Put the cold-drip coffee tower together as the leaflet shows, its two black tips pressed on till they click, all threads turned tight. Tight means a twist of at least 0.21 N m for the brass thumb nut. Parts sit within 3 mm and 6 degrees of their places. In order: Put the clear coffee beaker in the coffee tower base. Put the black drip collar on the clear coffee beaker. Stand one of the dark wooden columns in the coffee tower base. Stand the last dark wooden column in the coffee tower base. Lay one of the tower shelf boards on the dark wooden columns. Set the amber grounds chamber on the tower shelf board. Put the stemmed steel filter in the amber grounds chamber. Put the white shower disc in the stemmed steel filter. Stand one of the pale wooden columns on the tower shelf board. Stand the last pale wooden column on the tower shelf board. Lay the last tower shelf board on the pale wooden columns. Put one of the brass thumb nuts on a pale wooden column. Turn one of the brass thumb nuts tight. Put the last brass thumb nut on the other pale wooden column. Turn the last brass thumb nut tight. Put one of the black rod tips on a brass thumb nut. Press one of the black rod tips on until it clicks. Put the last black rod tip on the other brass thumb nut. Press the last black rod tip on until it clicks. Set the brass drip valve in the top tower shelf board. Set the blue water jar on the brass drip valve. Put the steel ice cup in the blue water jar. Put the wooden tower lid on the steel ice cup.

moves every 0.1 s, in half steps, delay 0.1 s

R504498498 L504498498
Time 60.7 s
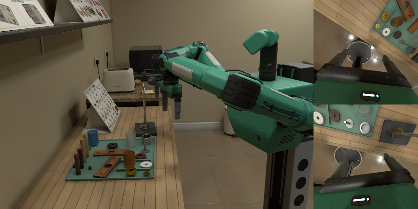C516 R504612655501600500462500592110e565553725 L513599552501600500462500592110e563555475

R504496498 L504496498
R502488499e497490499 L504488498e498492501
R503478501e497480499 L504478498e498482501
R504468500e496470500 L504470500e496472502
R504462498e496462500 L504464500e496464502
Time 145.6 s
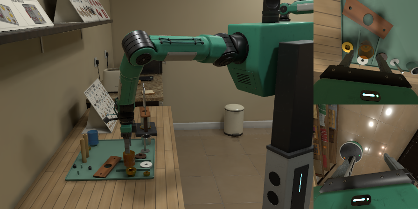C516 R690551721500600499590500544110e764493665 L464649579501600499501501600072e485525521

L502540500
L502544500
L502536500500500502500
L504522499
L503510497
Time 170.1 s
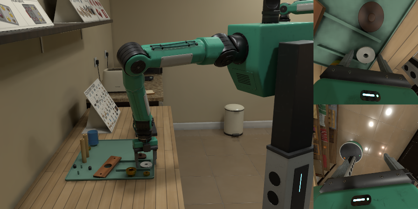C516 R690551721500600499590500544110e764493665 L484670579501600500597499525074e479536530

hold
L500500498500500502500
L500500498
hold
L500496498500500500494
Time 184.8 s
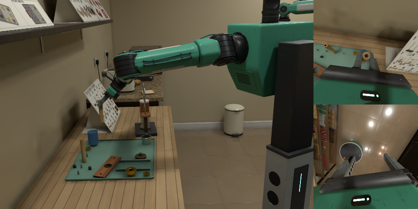C516 R690551721500600499590500544110e764493665 L421612649430571502504501600021e470546559

L545440594500504500500e495502578
L547440593
L549440593500502500500
L551438592
L553438587500502502500
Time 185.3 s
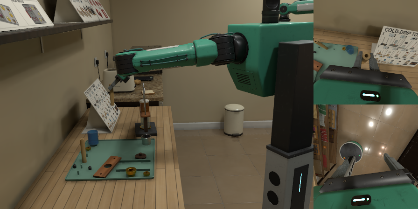C516 R690551721500600499590500544110e764493665 L433596676430571504506501600021e468547581

L559438584500504502500e514488585
L566438580e518482584
L571436575502502500500e522482587
L575438567e526482584
L580440562e527478582
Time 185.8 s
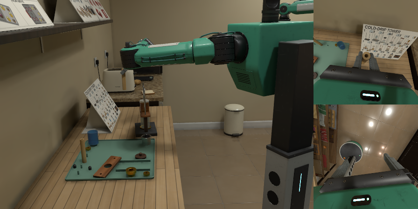C516 R690552721500600499590500544110e764493665 L449579699430571505508501600021e472543604

L580446556e530476577
L574456547
L561472538500500500500
L549492529
L532510521
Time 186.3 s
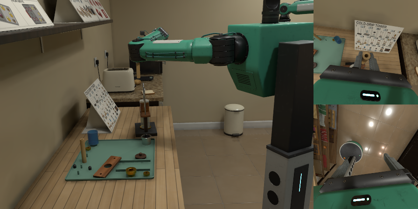C516 R690552722500600499590500544110e764493665 L470567715430571505509501600021e480539623

L519526512
L507532502
L500528498
L499514496
hold
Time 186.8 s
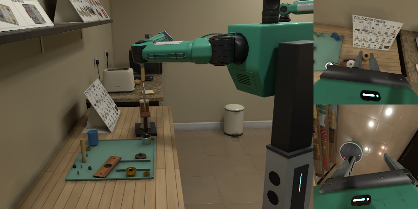C516 R690552721500600499590500544110e764493665 L474573719430571505509501600021e482542628

hold
L499500496
hold
L497500495
L496500493
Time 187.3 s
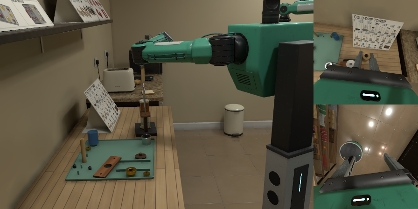C516 R690552721500600499590500544110e764493665 L475574718430571505509501600021e482542628

hold
hold
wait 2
L500502498
L499504496
L499506496
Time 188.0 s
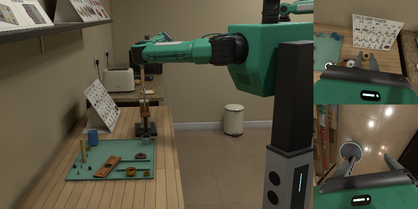C516 R690552721500600499590500544110e764493665 L474574718430571505509501600021e482543627

L499506496
L499506496
L501506498
L501508498
L499508496
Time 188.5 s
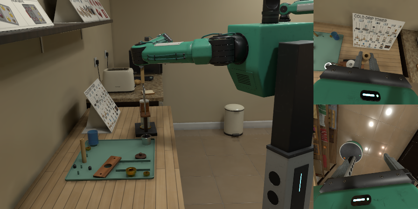C516 R690552721500600499590500544110e764493665 L474577718430571506509501600021e482544627

L499508496
L499508496e503500505
L499508496e503500505
L499506496e500498502
L499504496e500500502
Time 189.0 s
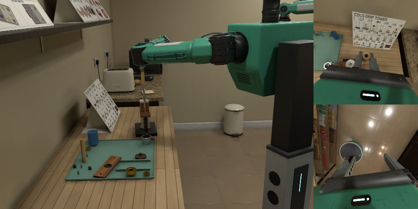C516 R690552721500600499590500544110e764493665 L474579718430571506509501600021e482544627

hold
hold
hold
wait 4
L499500496
L499512496
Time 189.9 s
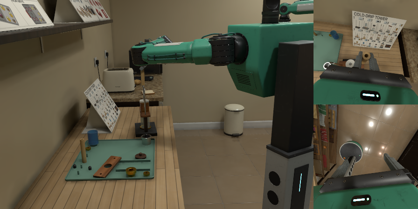C516 R690552721500600499590500544110e764494665 L474580718430571506509501600021e482544627

L499526496
L499538496
L499550496
L499562496
L499568496
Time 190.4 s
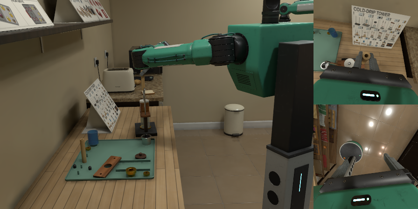C516 R690552721500600499590500544110e764494665 L474590718430571506509501600021e482548626

L499572496
L499570496
L499566496
L499558496
L499548496
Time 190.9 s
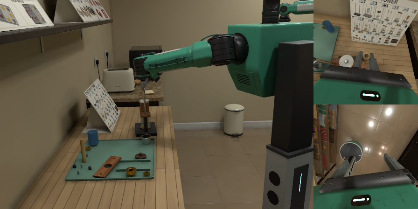C516 R690552721500600499590500544110e764494665 L474609718430571506509501600021e484558626

L499538496
L499526496
L499516496
hold
L499502496500500500500
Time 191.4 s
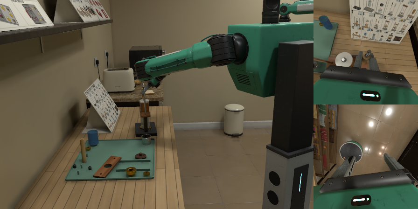C516 R690552721500600499590500544110e764494665 L475617718430571505509501600021e486563627

hold
hold
L500500498
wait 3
L499500496500500500514
hold
hold
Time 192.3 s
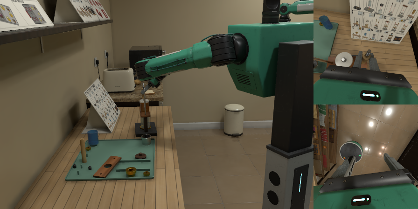C516 R690552721500600499590500544110e764494665 L475617718430571505508501600031e486563627

L500496498
L501494498
L511486495
L521476495
L527458493
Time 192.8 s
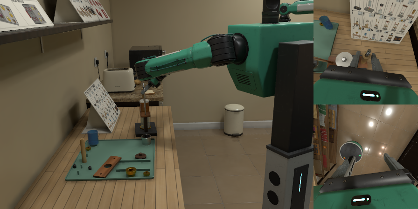C516 R690552721500600499590500544110e764494665 L476616718430571505509501600035e486563627

L530440494500500500503
L523428494
L515424494e496466507
L501432489e492466500
L491448480e486476487
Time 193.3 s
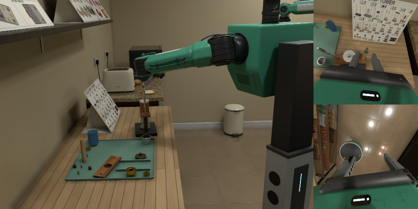C516 R690552721500600499590500544110e764494665 L482600717429571505509501600038e485557628

L480468464500498498500e481486474
L472482447e474494457
L461500428e467500436
L450514412500498500500e463504419
L446526402e464506408
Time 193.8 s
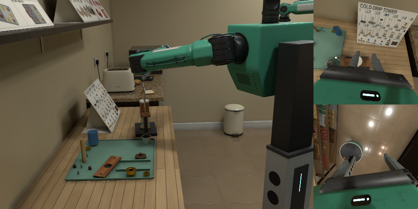C516 R690552722500600499590500544110e764493665 L476593706430571505508501600038e478553617

L444534397500498500500e468506399
L442538395e473502395
L444540397500498500500e477494396
L445540399500496500500
L445538399
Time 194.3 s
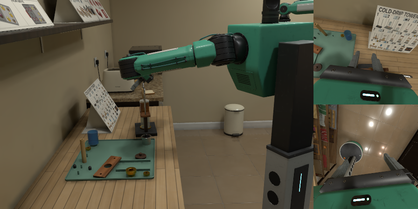C516 R690552721500600499590500544110e764494665 L462602678430571504507501600038e470553588

L444538397500498500500
L444540397500498500500
L444540397500498500500
L444538397500498500500
L447538398500498500500
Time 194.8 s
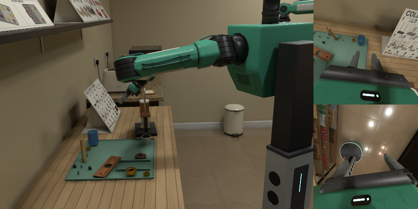C516 R690551721500600499590500544110e764494665 L446613650430571502504501600038e470550560

L447538398500498500500
L447538398500498500500
L445538399500498500500
L445538399500498500500
L447538398500498500500
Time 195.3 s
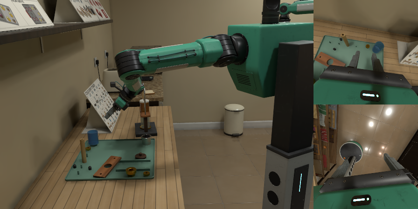C516 R690551721500600499590500544110e764494665 L432624622430571501503501600038e475541539

L447538406500498500500
L447540415
L451540436
L458538457
L468530479
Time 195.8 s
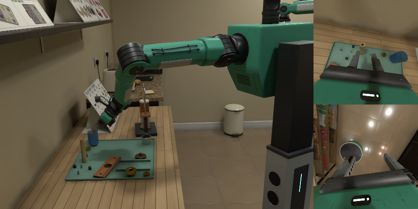C516 R690551721500600499590500544110e764494665 L417635598430571500501501600038e478536531

L478520493
L491510498
L500502498
hold
hold
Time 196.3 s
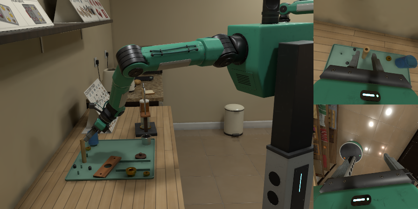C516 R690551721500600499590500544110e764494665 L411641595430571500501501600038e477538533

hold
hold
L502498501
L504496501
hold
hold
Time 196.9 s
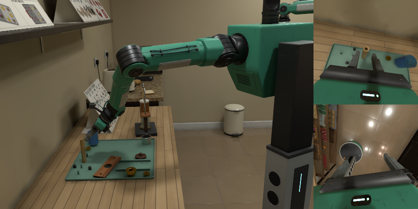C516 R690551721500600499590500544110e764494665 L412641596430571500501501600038e477538533

L502498500
hold
L496504499
L485512498
L477520498
L473526499
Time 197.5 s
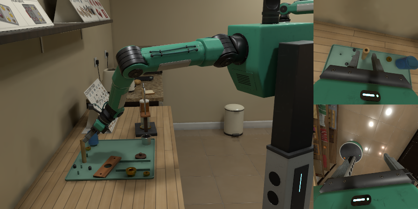C516 R690551721500600499590500544110e764494665 L409643596430571500501501600038e477539534

L475524498
L481518499
L490510501
L498502499
L501498498500500500478
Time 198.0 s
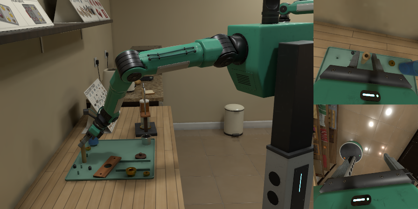C516 R690551721500600499590500544110e764494665 L404648596430571500501501600038e475543538

hold
hold
hold
L502494500
L502490500
L501484498500498500492
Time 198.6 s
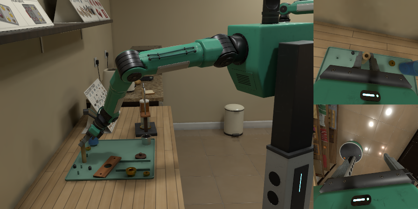C516 R690551721500600499590500544110e764494665 L404648596430571500501501600021e475543538

L501476498
L502470500
L502464500
L505460503500502500500
L510454506
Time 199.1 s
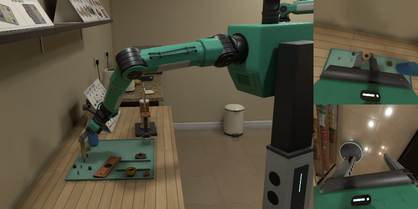C516 R690551721500600499590500544110e764494665 L404642596430572499500501600021e476540536

L521450519500502502500
L537446538500504502500
L554444556500508500500
L568440571500508500500
L574436578500510500500
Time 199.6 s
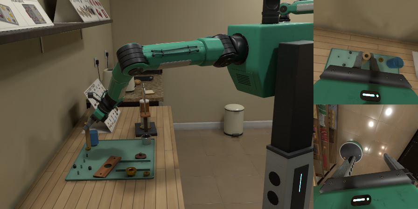C516 R690551721500600499590500544110e764493665 L411629604430571502505501600021e478536532

L576434579500512500500
L576434579500512500500
L575434582500514500500
L575434582500514500500
L577434581502514500500
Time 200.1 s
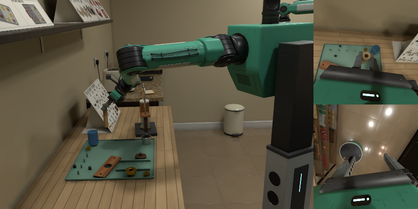C516 R690551721500600499590500544110e764493665 L431611627431571510516502599021e476538535

L577434581502514500500e481516548
L577434581500514500500e478510559
L577434581500514502500e480514567
L577434581500514500500
L576436580500512500500
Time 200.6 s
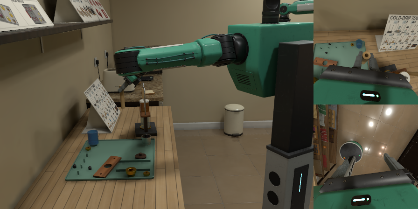C516 R690552721500600499590500544110e764493665 L452593650433571519529501596021e472542549

L576434580500512500500
L574436578500512500500
L571440575500510500500e495502602
L563448567502508500500e499492591
L551458555
